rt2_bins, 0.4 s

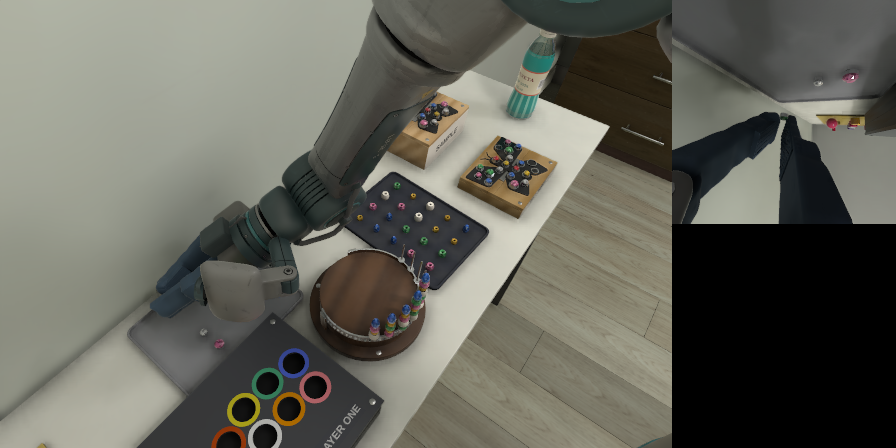R 716 -30 58, 62 61 -50, -62 77 16, 7. Base. Camera 410 145 565, 25 -58 -78, -92 -39 0

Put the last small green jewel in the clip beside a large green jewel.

0 87 68 140 128 128 126 232 128 128 128
